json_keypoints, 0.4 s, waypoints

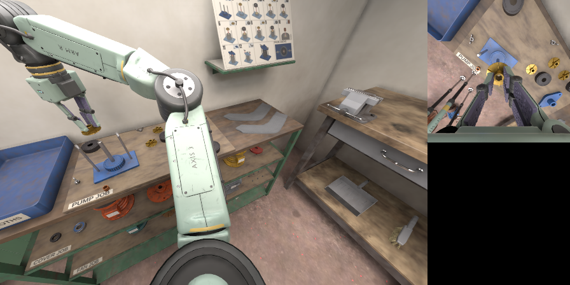R 650 361 226, 0 0 -100, 92 -39 0, 18. Base. Camera 239 -7 487, 74 -7 -67, -9 -100 0
{"arm": {"points": [649.9, 361.6, 346.4, 632.8, 368.9, 226.4, 667.8, 353.8, 226.5]}, "base": [0.0, 0.0, 0.000]}

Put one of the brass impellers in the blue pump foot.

{"arm": {"points": [646.2, 361.0, 253.7, 634.0, 367.5, 133.5, 660.6, 353.9, 133.8]}}
